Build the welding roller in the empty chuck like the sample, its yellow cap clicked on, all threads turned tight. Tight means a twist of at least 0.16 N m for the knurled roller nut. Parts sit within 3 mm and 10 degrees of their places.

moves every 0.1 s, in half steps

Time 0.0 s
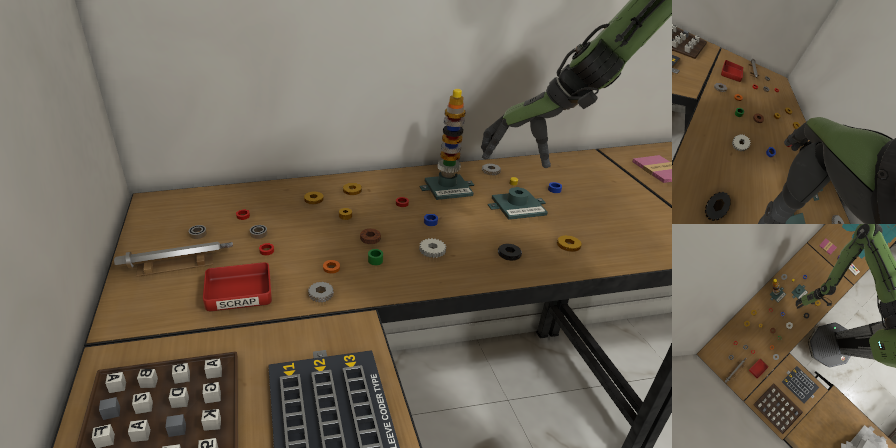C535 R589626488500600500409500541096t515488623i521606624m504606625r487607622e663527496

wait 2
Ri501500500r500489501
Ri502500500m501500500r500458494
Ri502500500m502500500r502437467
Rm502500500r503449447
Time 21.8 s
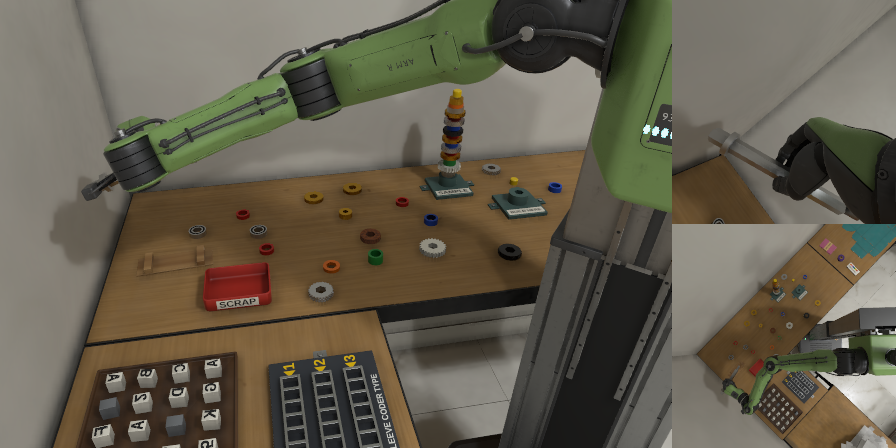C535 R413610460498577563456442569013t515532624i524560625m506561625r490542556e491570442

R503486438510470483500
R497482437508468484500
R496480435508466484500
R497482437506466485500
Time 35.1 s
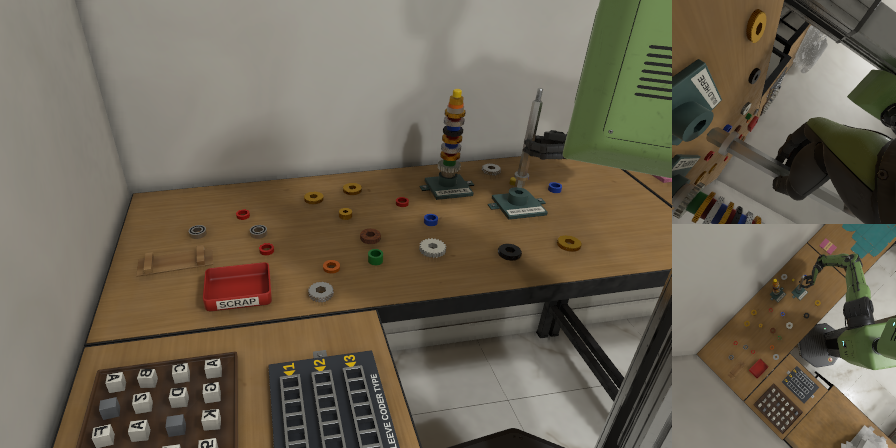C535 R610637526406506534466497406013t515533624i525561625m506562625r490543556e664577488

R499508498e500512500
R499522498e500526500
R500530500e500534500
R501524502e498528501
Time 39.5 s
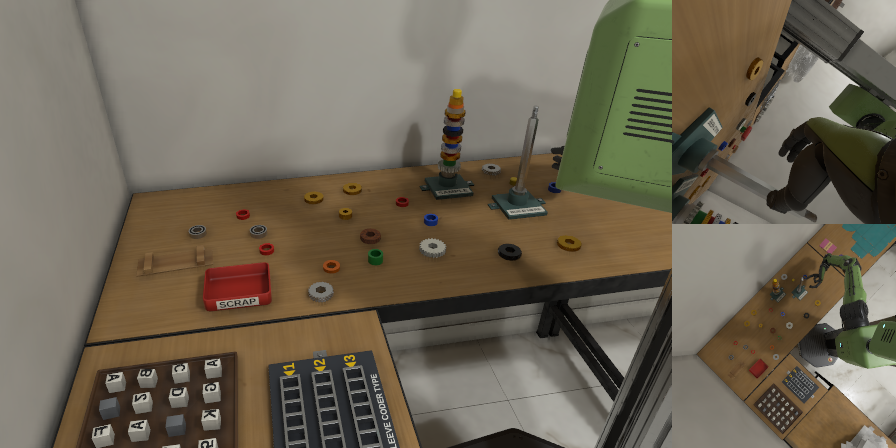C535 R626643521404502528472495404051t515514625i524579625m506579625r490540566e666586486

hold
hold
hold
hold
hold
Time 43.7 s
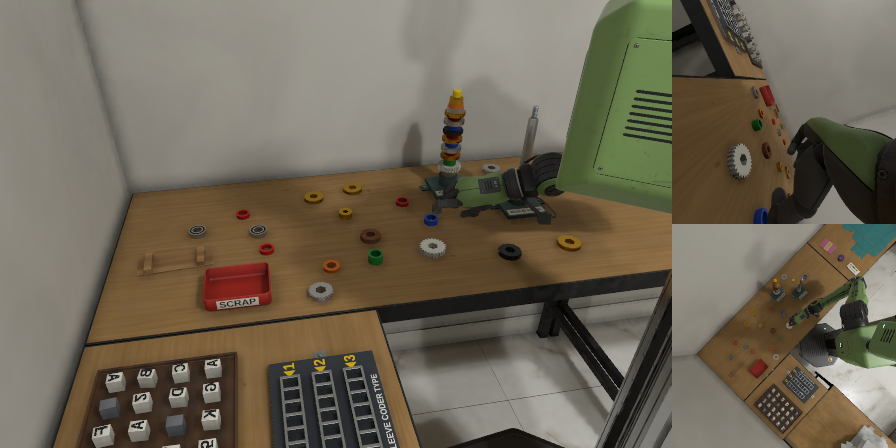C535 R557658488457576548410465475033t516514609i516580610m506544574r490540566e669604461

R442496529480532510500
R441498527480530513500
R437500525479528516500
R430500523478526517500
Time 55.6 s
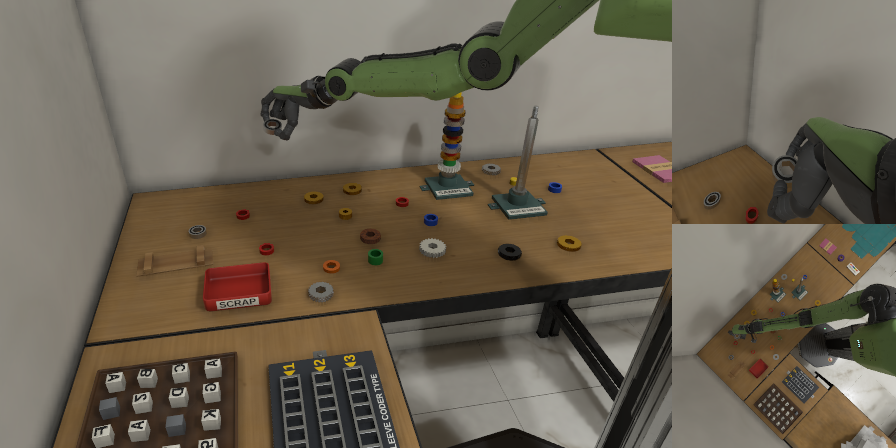C535 R464620516448585498446469578022t517521607i517571608m506545562r489543556e563567464

R563486557538496511500
R566480561538496511500
R570476563537498509500
R573472563537498509500
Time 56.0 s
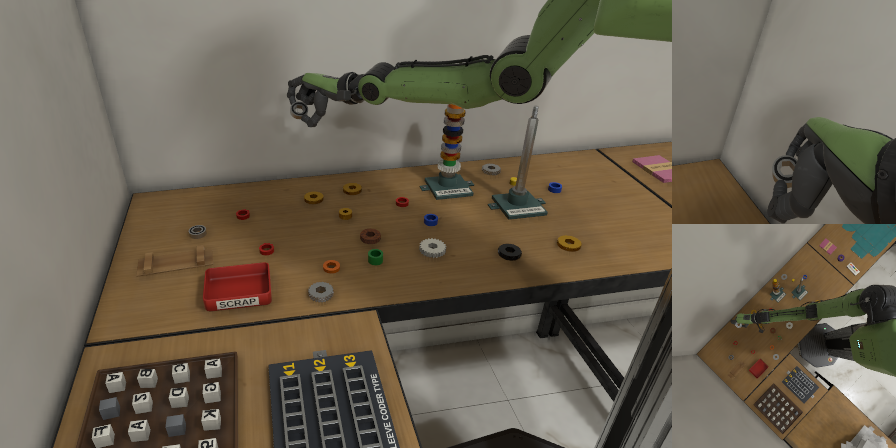C535 R478615530441579520447444564022t517521607i517571608m506545562r489543556e578574467

R575468563539496508500
R578466564538496507500
R583466563536496505500
R588466564537496502500
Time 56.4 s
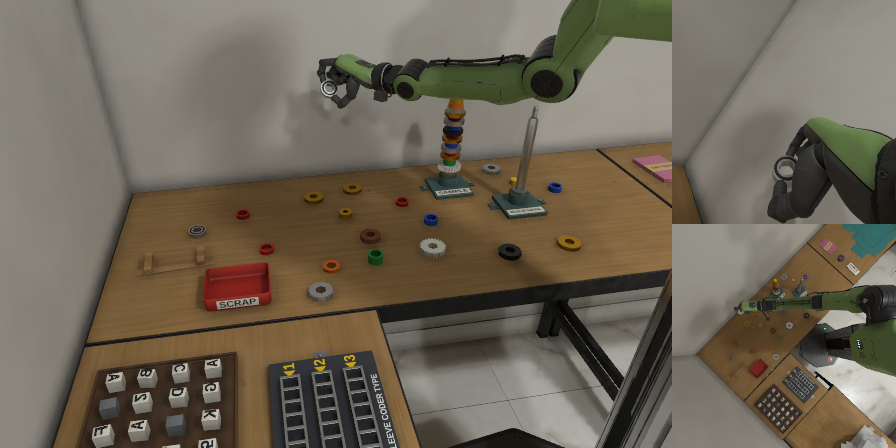C535 R495608544437568538448427544022t517521607i517571608m506545562r489543556e593576473

R590470560536494498500
R593474557535494496500
R597478552532492493500
R600480550530492490500
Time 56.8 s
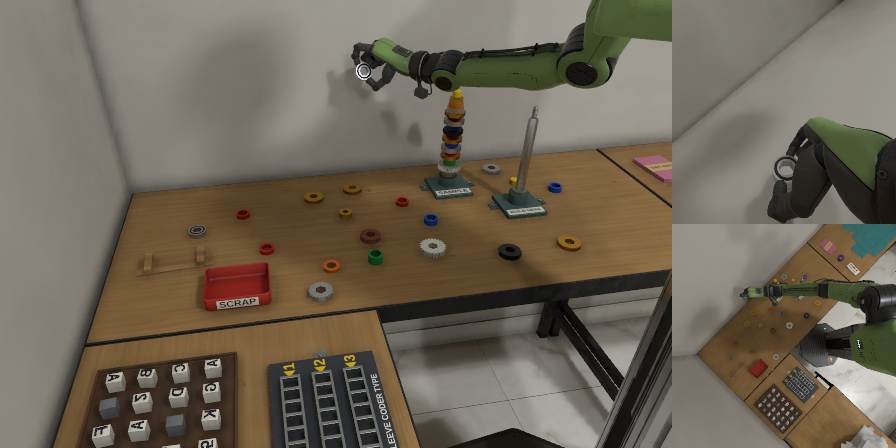C535 R513602555437560550444421525022t517521607i517571608m506545562r489543556e611573481

R602484546528490487500
R604486542526488485500
R605490536524486482500
R607492532522486479500
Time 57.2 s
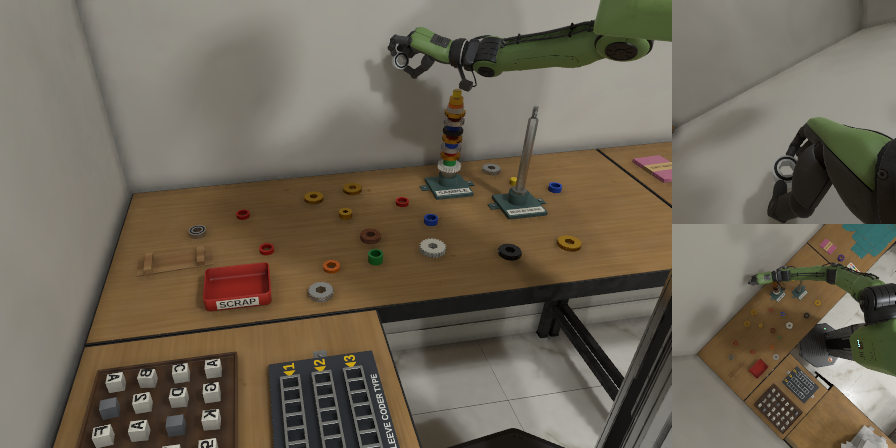C535 R538599564440557556432426502022t517521607i517571608m506545562r489543556e628564489

R609492525516484475500
R611492521512482473500
R611496514505480471500
R611498511498480471500
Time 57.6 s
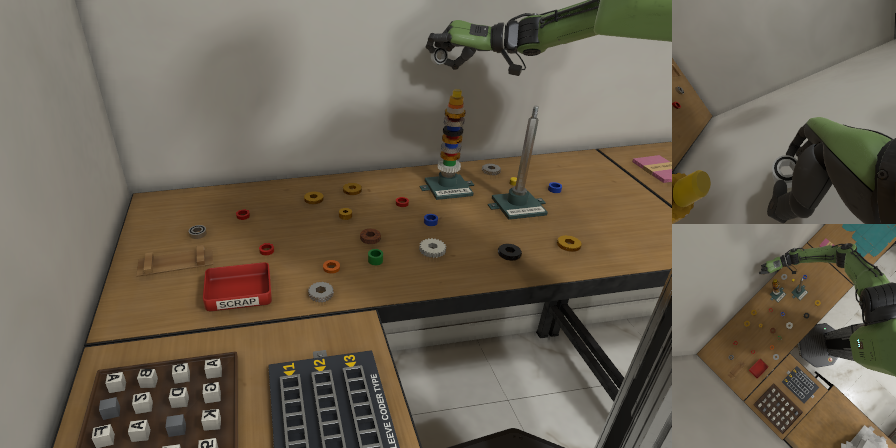C535 R562598568444565552420442487022t517521607i517571608m506545562r489543556e644548496

R608500504488482471500
R603502497481484472500
R594504492474488475500t499511496i502487495
R585504486467494480500
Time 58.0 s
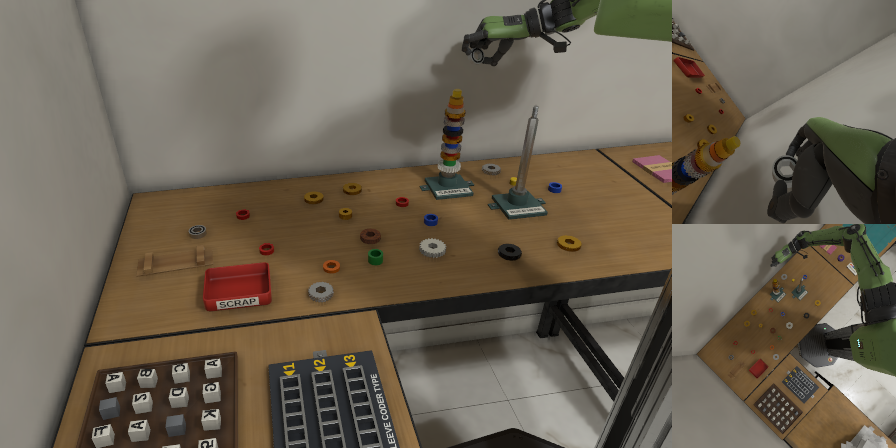C535 R584600567453581535412455485022t517521607i517571608m506545562r489543556e652531502

R574504482462498483500
R567504479462502486500
R559502475463504491500
R554502472461504495500
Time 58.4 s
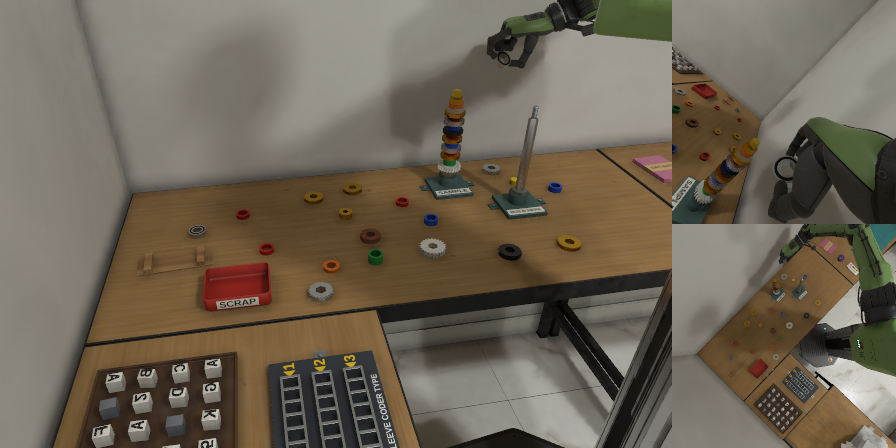C535 R597601562460591514408460496022t516521607i517571608m506545562r489543556e653523505

R549502465460504497500
R545502461460504497500
R538504451460502497500
R529506443461500495500
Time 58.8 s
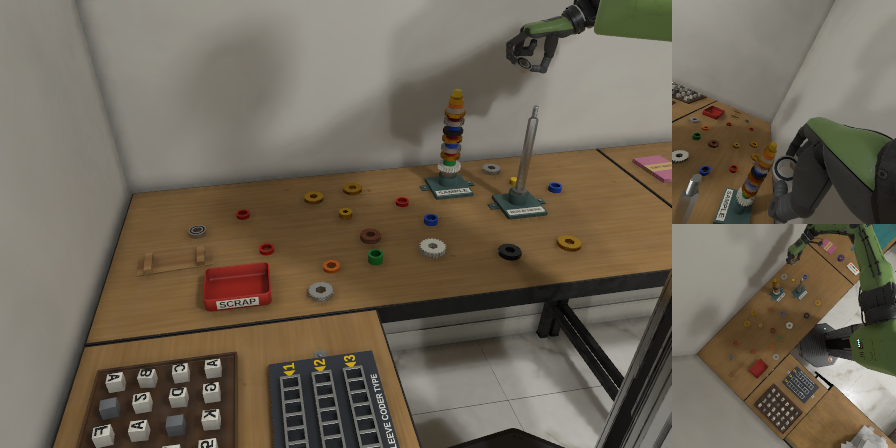C535 R606601553462592489408463510022t516521607i517571608m506545562r489543556e655522504

R519512438462500489500
R507516437465500484500
R499522438469500479500t500509497i502489496
R494524439471502475500t500508497i502490496
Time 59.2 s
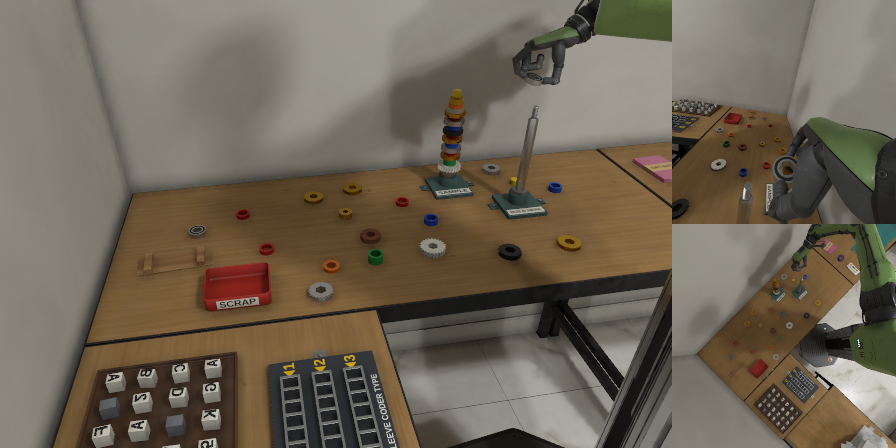C535 R609605539472589465405477519022t516521607i517571608m506545562r489543556e656518505

R495524444475502474500t500510497i502489496
R498522451480502477500t500511496i502488495
R499516463486502481500i502487495
R499512473490502487500
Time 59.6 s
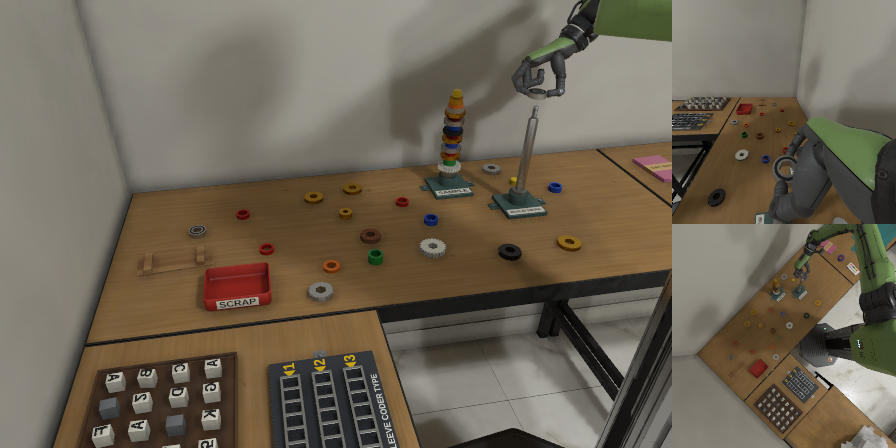C535 R609610527487586451403498523022t516521607i517571608m506545562r489543556e654513507

R499506486495502494500t501509497i502489496
Rt500506498i501492497
Rt500505498i500493498
hold
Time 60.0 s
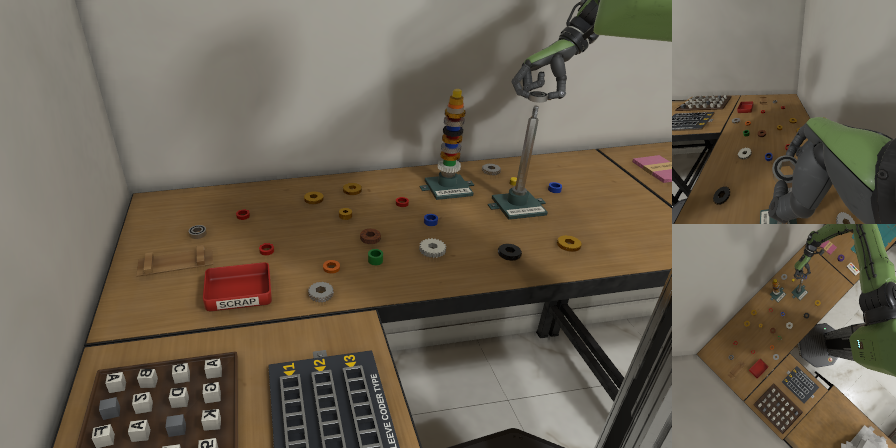C535 R609611526488586450403500524022t516521607i517571608m506545562r489543556e653512507

Ri501493498
hold
R500504500
R500518500e498518501
R500534500e500534500
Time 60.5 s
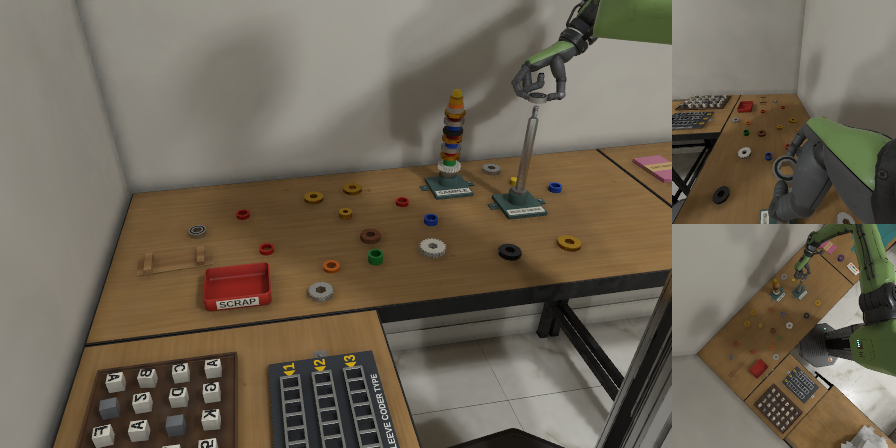C535 R609612526488586450403500524022t516521607i517571608m506545562r489543556e653514507

R498546501e500542500
R498550501e500546500
R498542501e498544501
R500528500e498530501
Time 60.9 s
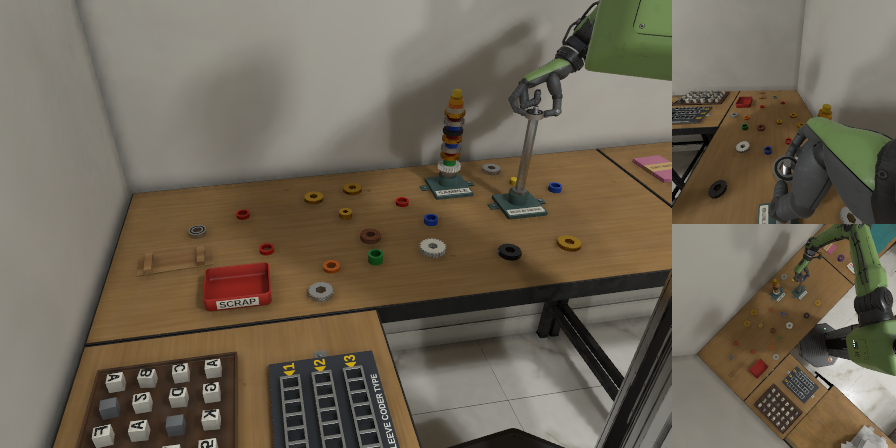C535 R609622526488586450403500524022t516521607i517571608m506545562r489543556e653524507

hold
hold
hold
hold
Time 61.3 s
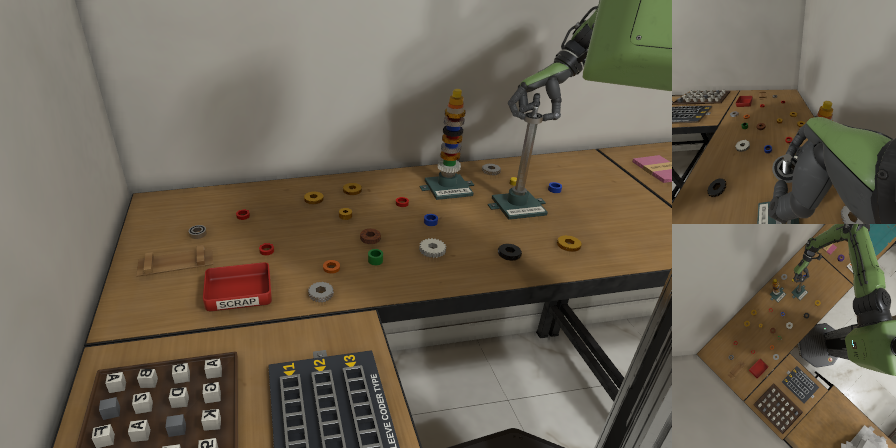C535 R609623526488586450403500524022t516521607i517571608m506545562r489543556e653525508

Rt500504499i501494498
Rt500502499i500497499
Rt500499500i500501500
Rt500498500i500502500
Rt499496500i500503500
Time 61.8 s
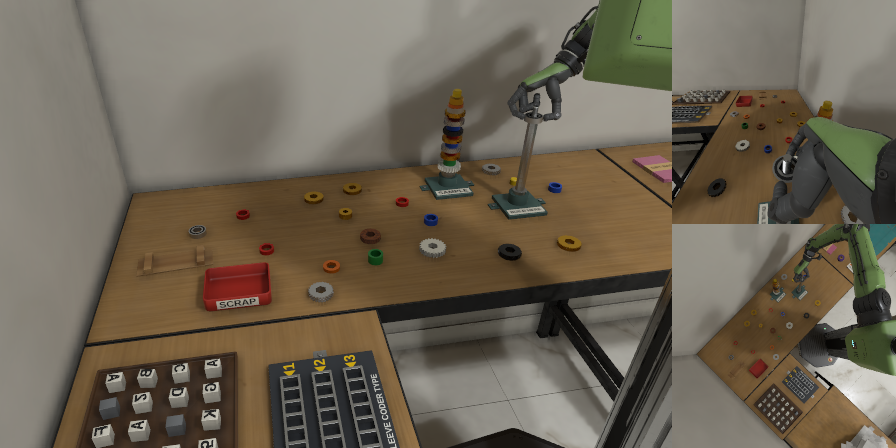C535 R609623526488586450403500524024t517520607i517573608m506545562r489543556e653525507

Rt499496500i500504500
Rt499494502i499506500m500499504r500499504
Rt500497501m500499506r500499505
Rm500501507r501499505
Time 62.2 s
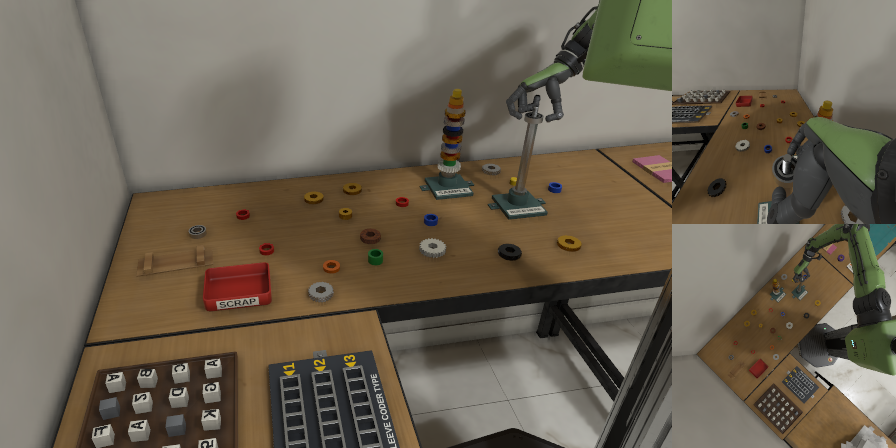C535 R609623526488586450403500524032t516514608i516578608m506544566r489542559e653525507

Rm500500506r501499505
Rm500500505r500499505
R498492501500494500500t500501500m500500502r500499504
R498484501498488501500m500500503
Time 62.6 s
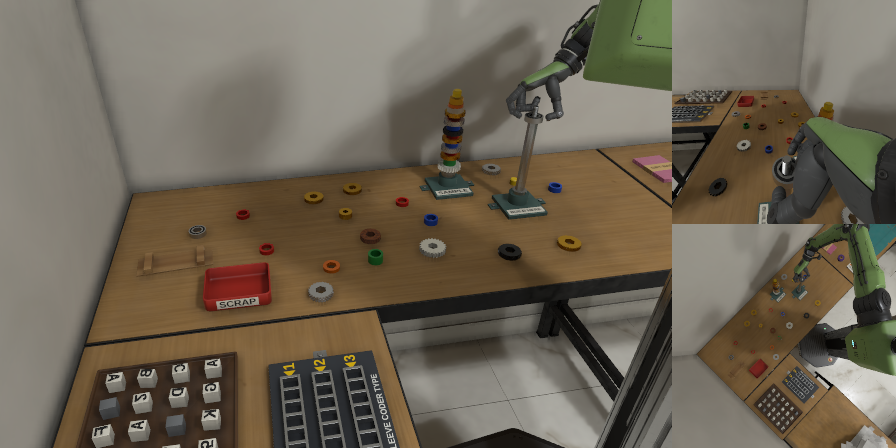C535 R609623526488586450403500522032t516514608i516579608m506544572r490541565e653525508

R498482501494494502500m500499503
R499484498488506504500m500499502
R500488497483518508500
R500492497482526509500
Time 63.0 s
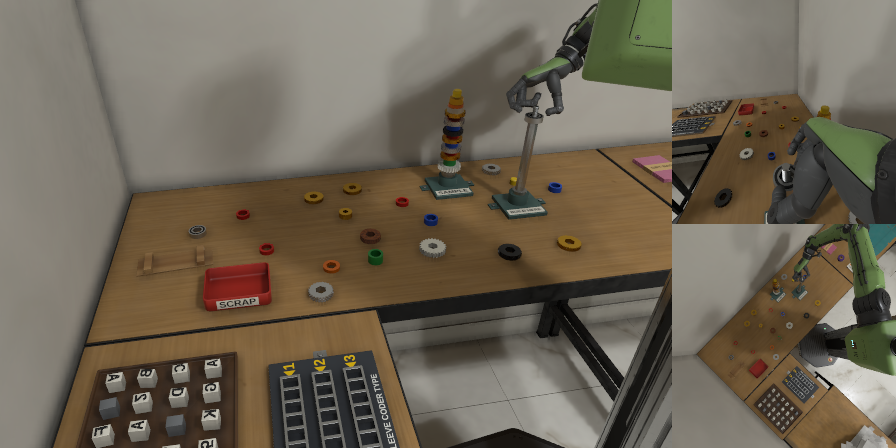C535 R609619526482580443404498528031t516515608i516579608m506543574r490540565e653525507

R502498496479528508500
R500500497477530510500
R500500497477530510500
R500502497477528510500
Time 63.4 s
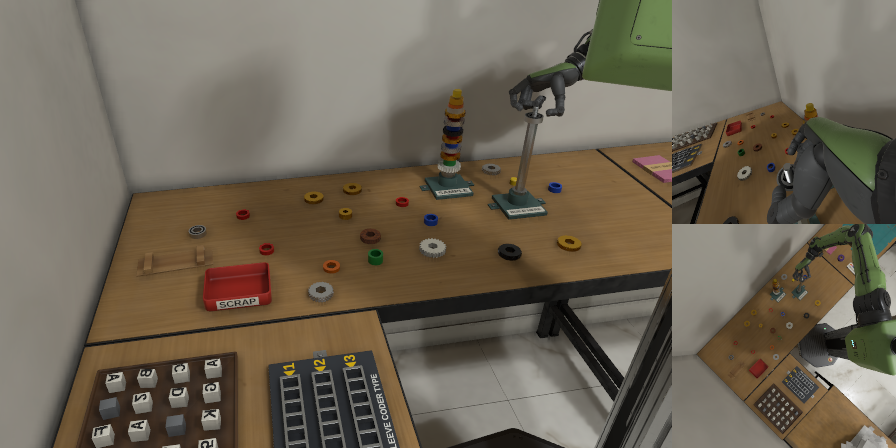C535 R608618525464568436412498548031t516515608i516579608m506543574r490540565e659532502

R500504497479524508500
R502504499483520508500t500502498i500497499
R500502500488514507500t500504498i500495499
R499502498491508504500t500504499
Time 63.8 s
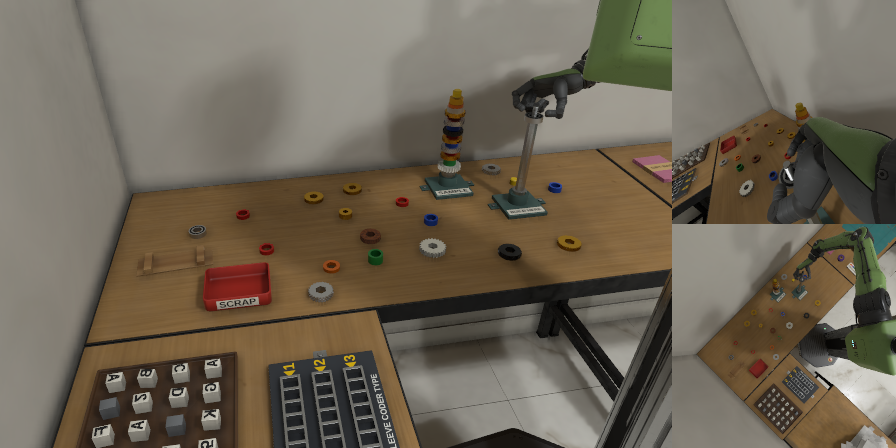C535 R608618525452558435419500559026t516518606i516575607m506543574r490540565e661538497

R499502498494504502500i500498500
R500500500498502501500t501510498i502491497m500500498r500500499
Rt500502500i500499500m500501500r500500501
Rt501508498i501491498m500500498r500500499
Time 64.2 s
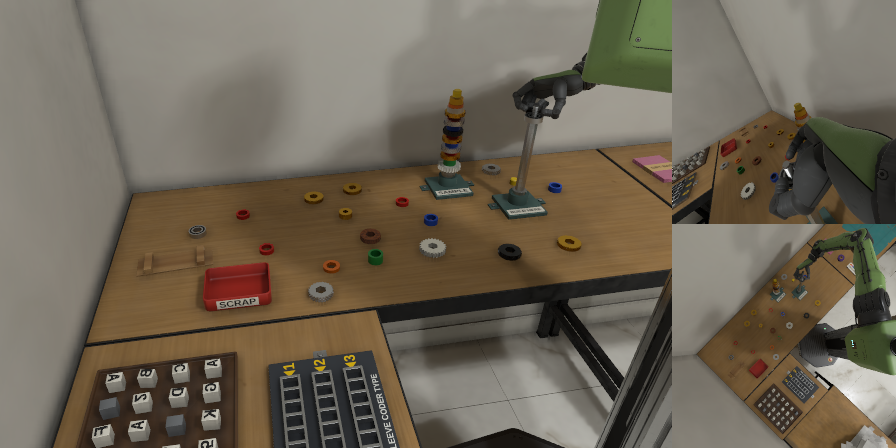C535 R608619525451557434420500560017t516524605i517569606m506543573r490540565e662540497

Rt500496501i500500502m500500501r500500501
Rt501501501i500498501
Rt501505499i501495499m500500501r500500499
Rt500499500i500499500r500500501
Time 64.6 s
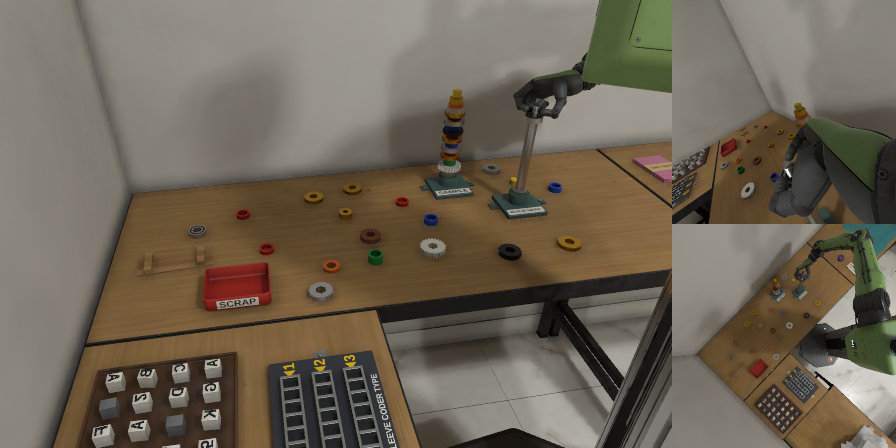C535 R608619525451557434420500560012t517527606i518565606m506543574r490540565e662540497

Rt500503499i500496499r500500499
Rt500499501i499503501r500500501
hold
hold
R499502498
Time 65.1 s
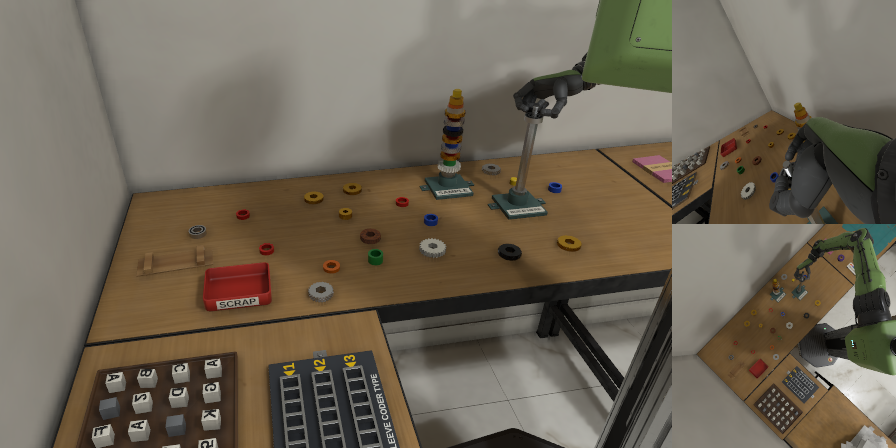C535 R608619525451557434420500560014t517527606i517568607m506543574r490540566e662540497

R499514498e500512500
R500530500e500528500
R500540500e500540500
R501540502m500500501e500536500
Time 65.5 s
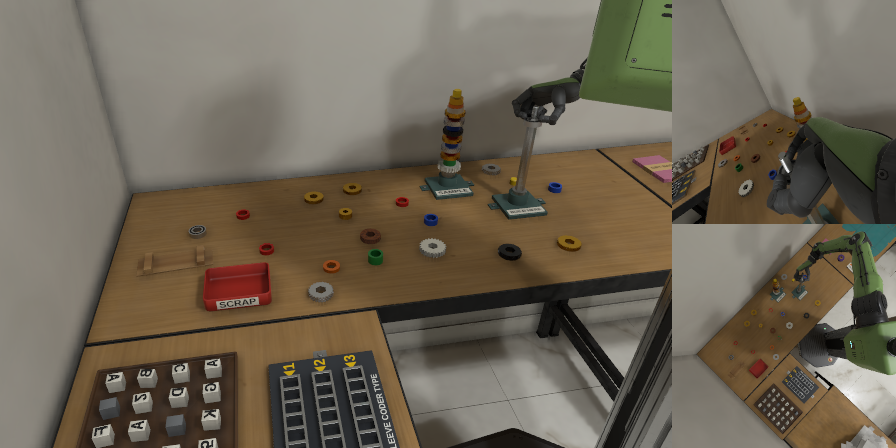C535 R608623524451557434420499560014t520527606i517568607m506543573r490540566e662545497

R501530502t496499501i500500501e502524499
Rm500500502
Rt495499501
Rt494499502i499501502m500501503
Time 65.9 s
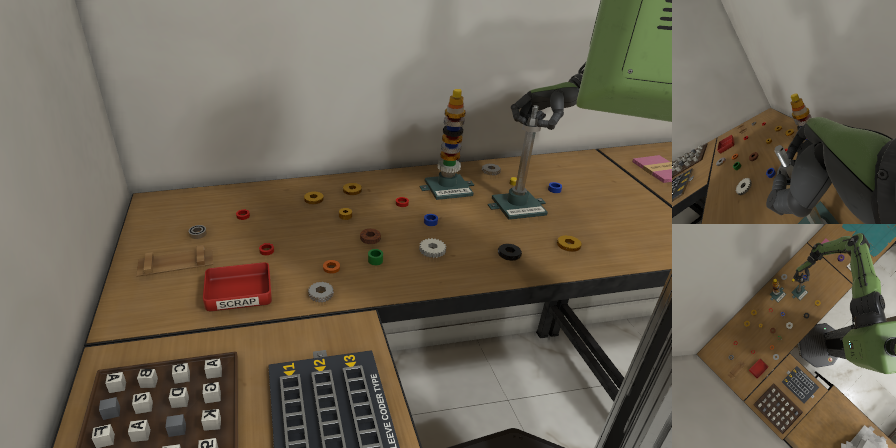C535 R608626525451558435420500560014t520526606i518567607m506543573r490540566e661547497

hold
Rt493499501
R502508499
R502514499t493498501e503510498
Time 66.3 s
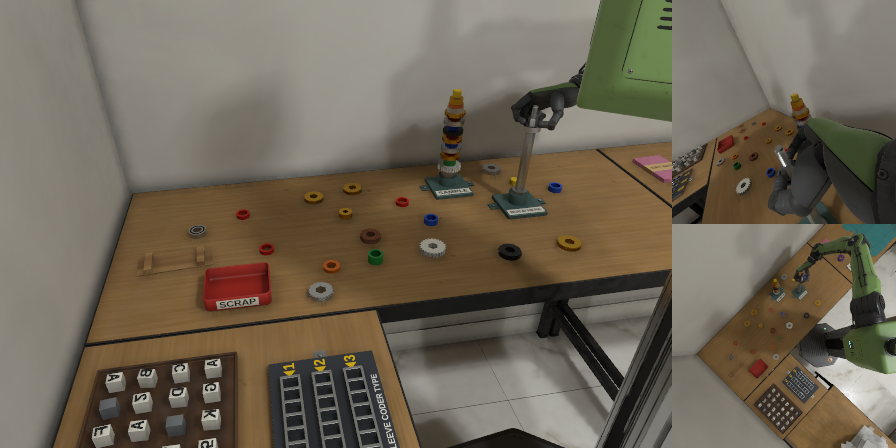C535 R608626525451557435420500560014t519526606i517567608m506543574r490540566e661547497

R502526499e502520499
R502540499e502534499
R500550500t493499500i499502501m500501503e502544496
R500560500e504550495
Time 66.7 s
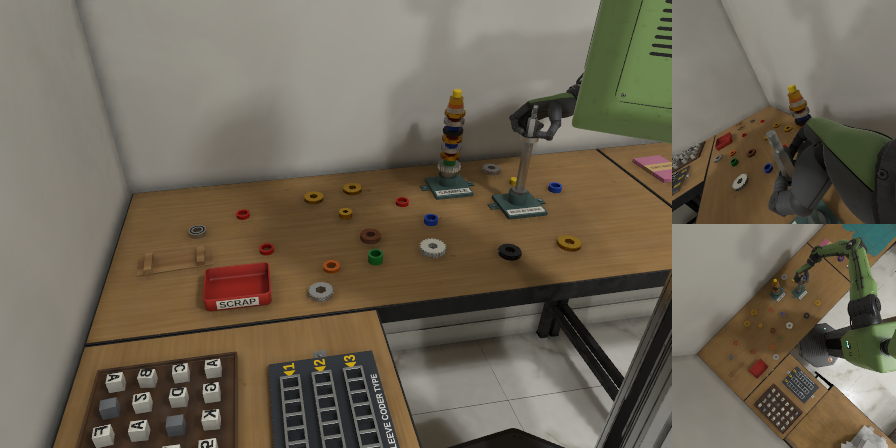C535 R608633525451558435420500560015t517526607i517567608m506544574r490540566e661553497

R502566499e505552494
R502562499t495499500m500500502e505550494
R502558499e504548495
R500558500m500500501e502548496
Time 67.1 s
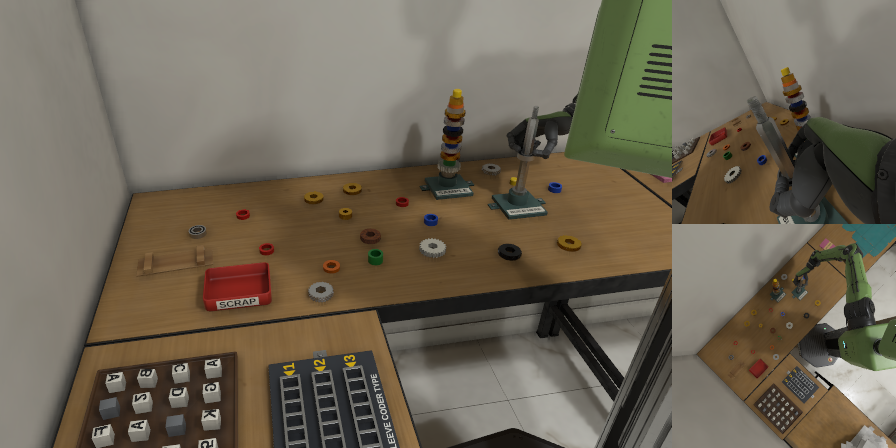C535 R608643524450558436421500561015t516526606i517568608m506544575r490540566e662564497

R500556500t496500501i500502500e502548496
R500556500e502548496
R500556500i499502500e502548496
R500556500m500499501e502548496
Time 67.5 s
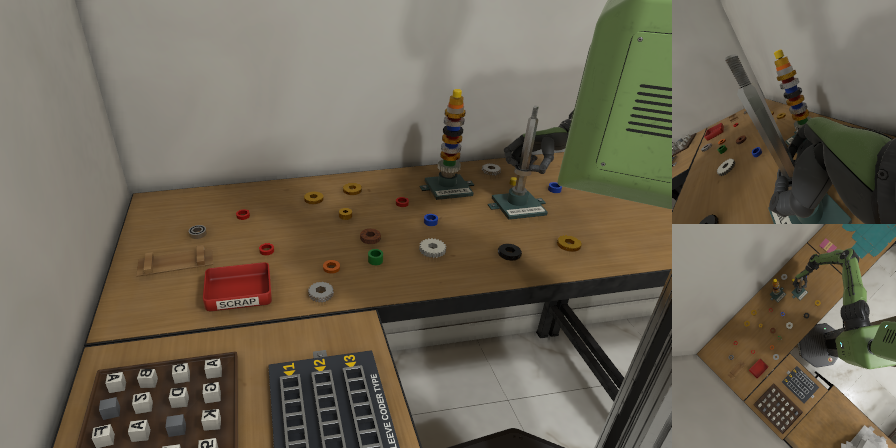C535 R608653525450558436421500561015t517526606i517568607m506544574r490540566e662574497

R500556500e502548496
R500556500e502548496
R502554499e503546498
R500544497i499501501e500544500
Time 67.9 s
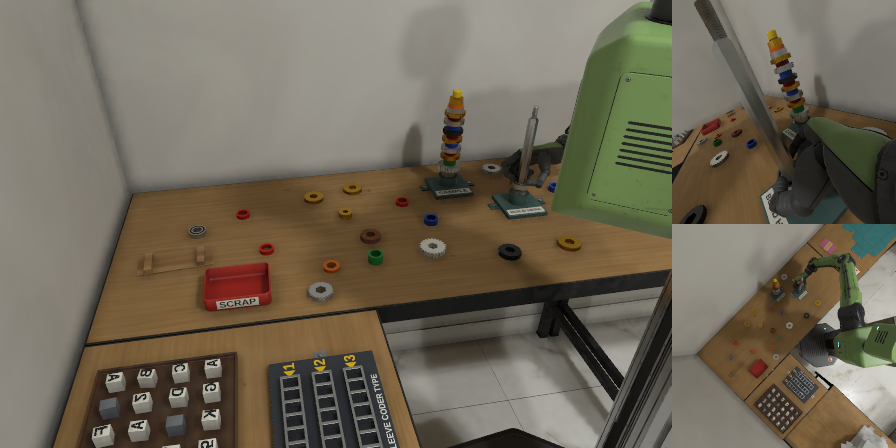C535 R608663525450558435420500561015t517526607i517568607m506543574r490540566e662584497

R500530497e500530500
R500516497i499502502
Ri499502502
hold
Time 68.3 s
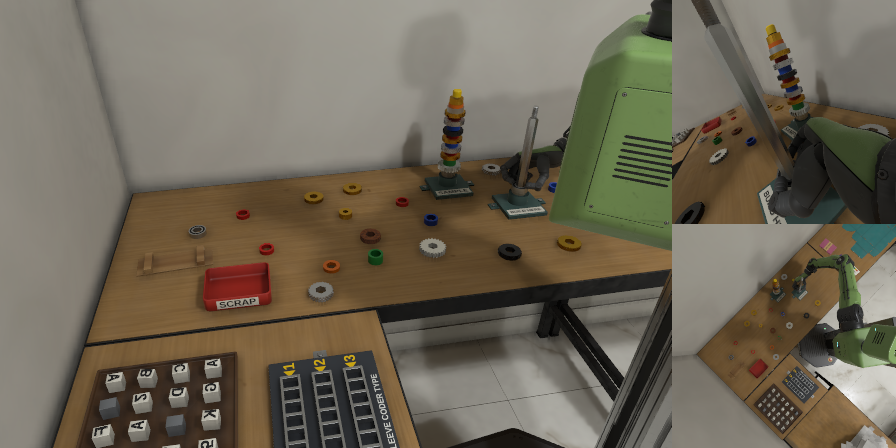C535 R607665525451558435420499560015t518525606i517568607m506543574r490540566e661587497

Rt494501500m500501503
hold
R502510499m500501500
R500506503i498502503m500500499
R499504506500500500500t493498501i498505503m500500498
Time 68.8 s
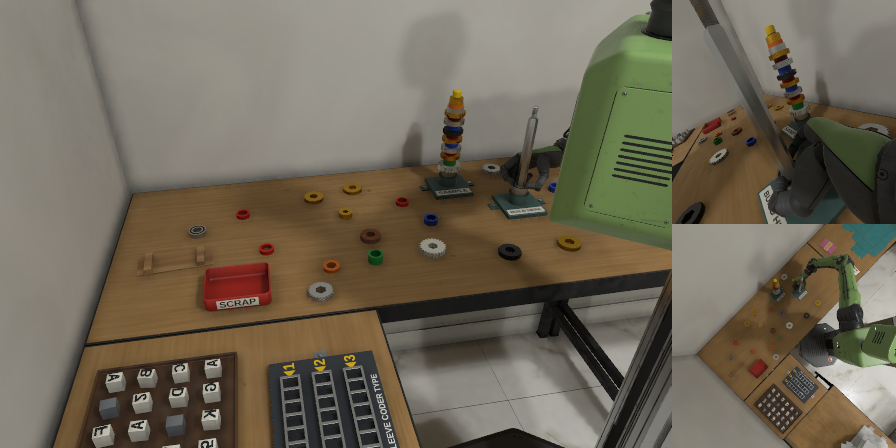C535 R607665525451557434420500560015t518525606i518567607m506544575r490540566e661587497

Rt493497500i498506502m500500499
Rt493497500i498508502
hold
R505504504t491495500i499504499
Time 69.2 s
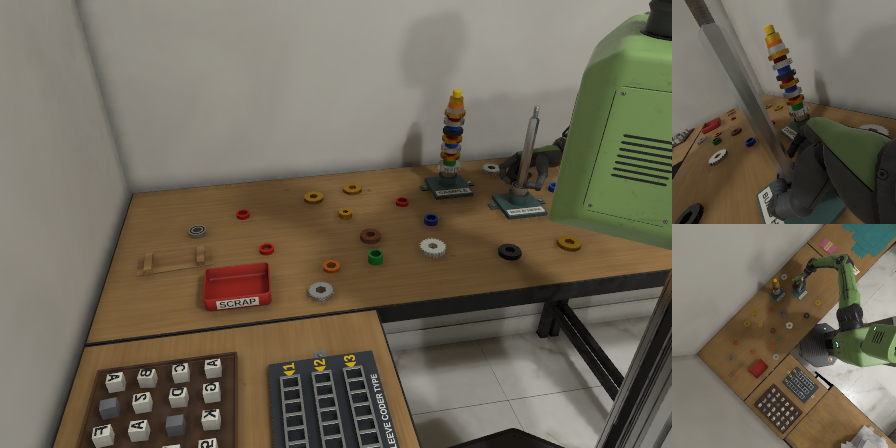C535 R607665525451558434420500560021t518523606i516574609m506544574r490540566e661587498

R519502518500504500500t488485506i499509505
R538498534499510498500t485477513i499512513
R564490542497510500500t484478513
R580478532496508501500t499491508i500505507
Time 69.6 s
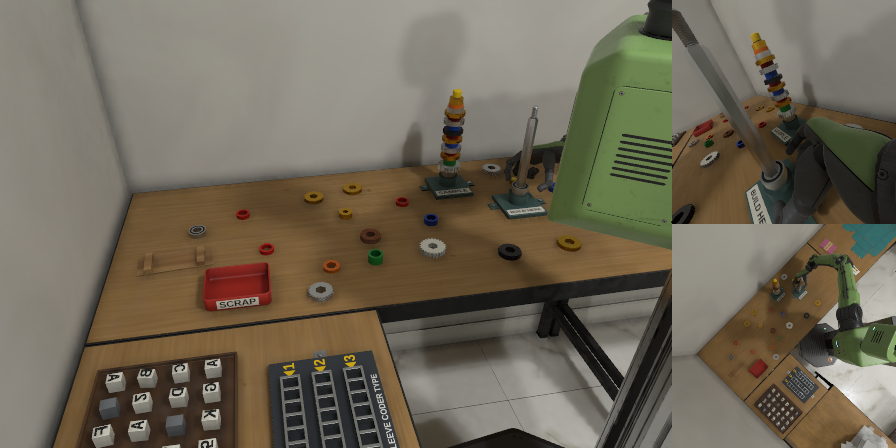C535 R613665530449558436423501563044t507506617i515586619m506544574r490540566e661588497

R587476499493502500500t506503503
R584480459491494502500t508506501
R562496423489484506500t506504500
R534508402489480508500
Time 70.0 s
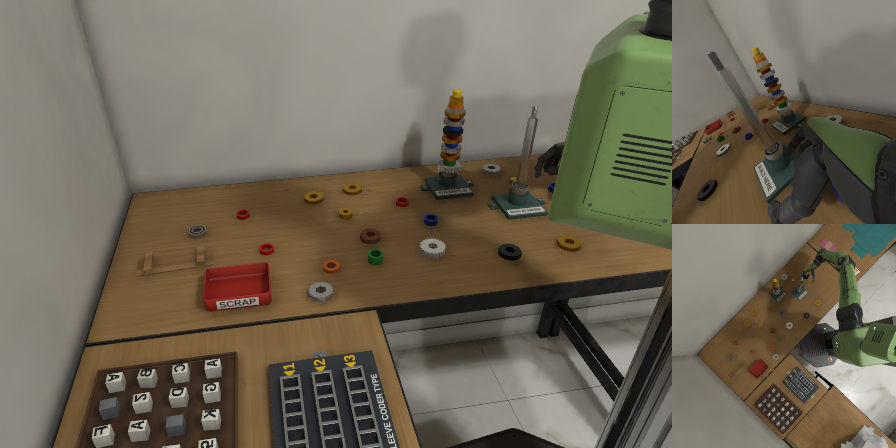C535 R632661525450553431421504561046t511505622i515588623m506544574r490540566e664589494

R505514394487478510500t503500500
R482514393490478510500t502500500
R462514396492482509500
R445514404493484508500
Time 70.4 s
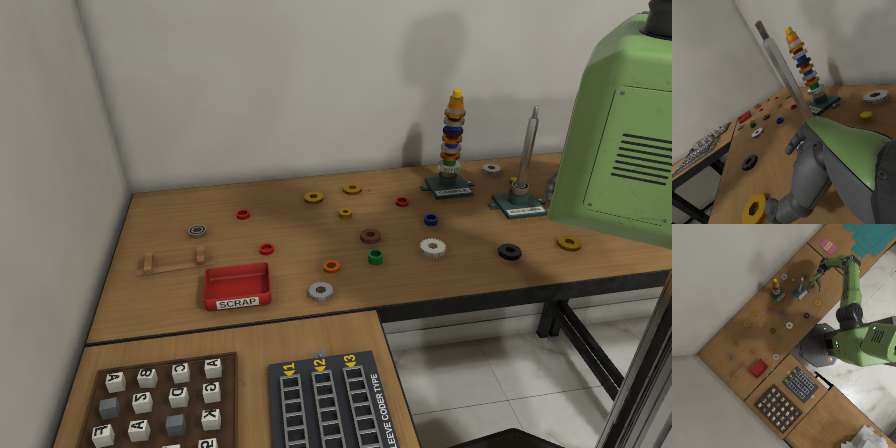C535 R629664502457544421413502548045t515505622i515588623m506544574r490540566e669586490

R426512415495488504500
R411510429497492500500
R399506446500496497500
R394504462504502495500
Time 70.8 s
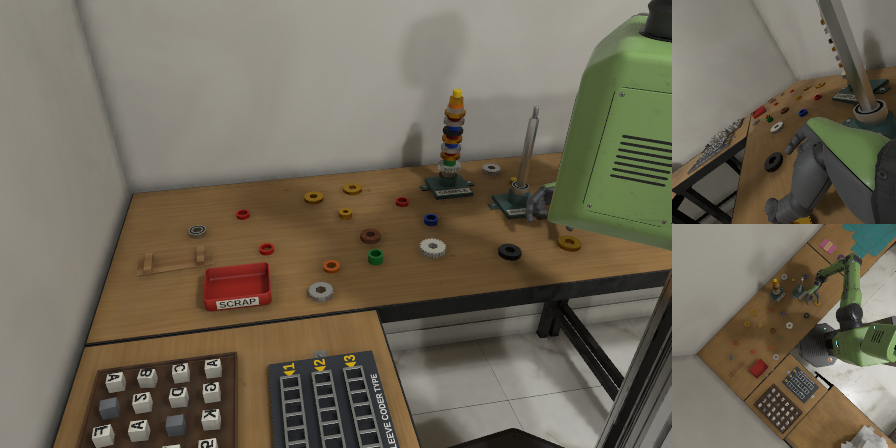C535 R615666488462541417410501543045t515506622i515588623m506544574r490540566e669584491

R389502479506508495500
R388502487506514495500
R393504491508518491500
R403506491512522489500
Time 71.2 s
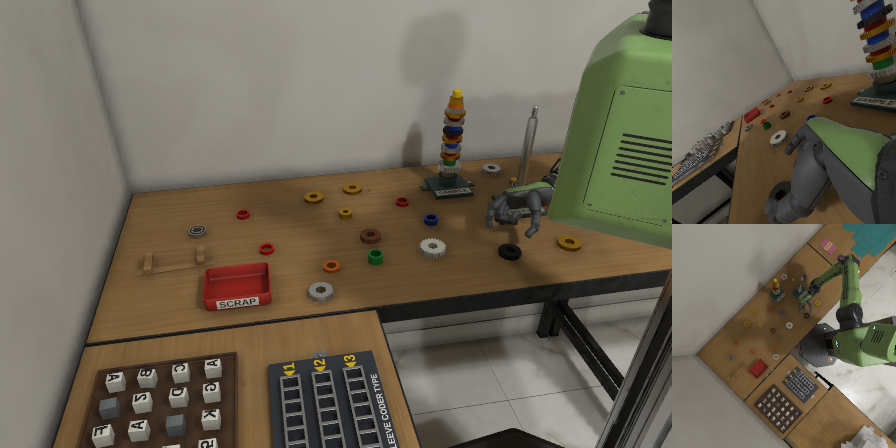C535 R589666483457546422413504550045t515506622i515588623m506544574r490540566e667586492

R416506491513524488500
R428506494514524485500
R440506497517524482500
R450504500518524481500
